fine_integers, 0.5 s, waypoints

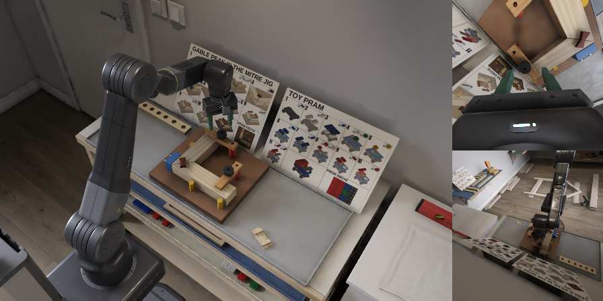R 635 10 198, 1 0 -100, -83 56 -1, 60. Base. Camera -173 -611 1226, 53 39 -75, 59 -80 0
63492,1004,19802,-14694,27670,-23,5990,0,0,0

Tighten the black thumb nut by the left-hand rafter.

55123,-2602,24573,-14715,27706,39,9989,-2,-16,0
